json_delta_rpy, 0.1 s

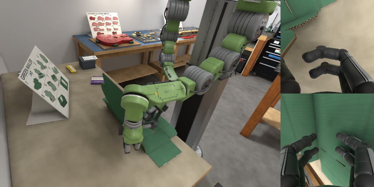R 444 50 35, 76 0 -65, -65 0 -76, 40, tips 19 -29 147, 18 27 147, -18 27 147, -18 -29 147. L 632 187 85, 0 -2 -100, 37 93 -2, 62, tips 18 -25 95, 18 -103 128, -18 -104 128, -18 -22 98. Base. Camera 869 490 611, -54 -63 -56, -80 59 9

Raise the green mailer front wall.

{"right": {"grip": 0.45}, "left": {"position": {"x": -7.6, "y": -1.9, "z": -8.0}, "grip": 0.52, "index": {"index_x": 0.0, "index_y": 0.6, "index_z": 1.0}}}
